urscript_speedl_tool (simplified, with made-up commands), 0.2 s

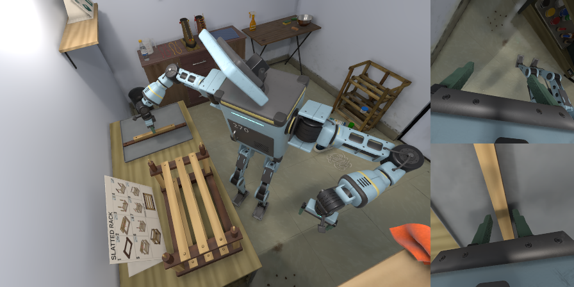R -552 1020 1005, 0 100 1, -37 0 93, 42. L 357 948 302, 0 100 0, -80 0 60, 110. Base. Camera 1084, -7 77 63, 100 9 0

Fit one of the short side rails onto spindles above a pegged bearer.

right: speedl(in_tool([0.001, 0.001, 0.055, 0.00, 0.00, 0.00]), a=5)
right: rq_move(176)
left: speedl(in_tool([0.000, 0.000, 0.000, 0.00, 0.00, 0.00]), a=5)
left: rq_move(0)
set_base([0.000, 0.000, 0.00])
